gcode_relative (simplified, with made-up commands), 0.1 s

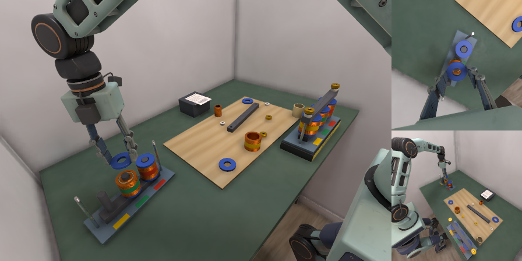R 545 306 968, 0 -1 -100, -66 -76 1, 56. Base. Camera 130 384 1276, 64 -52 -57, -68 -73 -9

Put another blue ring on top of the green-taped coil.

G91 G1 X-0.5 Y2.4 Z-10.5 A0.0 B0.0 C0.0 S49.8
